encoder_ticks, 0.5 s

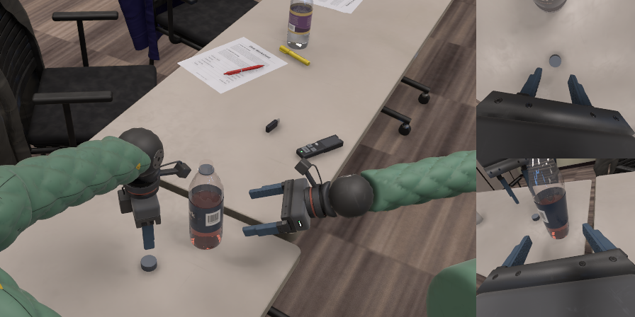R joints 73 72 -86 135 -151 27 -127, 675 -191 104, 69 62 -38, 67 -74 0, 100. L joints 118 22 -124 101 -67 65 132, 764 15 105, 0 0 -100, -92 40 0, 52. Torso joints 481. Camera 35 437 1007, 57 -51 -65, -65 -76 4
2881,2864,1071,3579,334,2354,602,100,3392,2303,636,3193,1290,2786,3545,52,481

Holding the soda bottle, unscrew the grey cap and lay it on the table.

done
